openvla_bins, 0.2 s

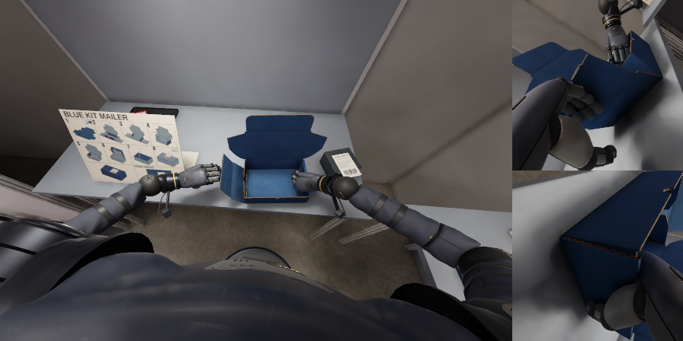R 199 37 733, 11 -26 96, -97 18 16, 4, tips 14 37 124, 20 57 125, 4 55 124, -12 60 120, -28 54 109. L -159 39 680, 50 4 87, -83 30 47, 46, tips 15 -16 125, 21 -77 125, 4 -77 126, -13 -78 121, -28 -80 109. Base. Camera 670, 0 -52 -86

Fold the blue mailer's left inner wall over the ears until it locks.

128 128 128 128 128 128 0 128 128 128 128 128 128 128 128 128 128 128 128 128 128 128 149 124 122 128 133 125 124 128 128 128 128 128 128 128 127 127 128 128 128 128 128 128 128 128 128
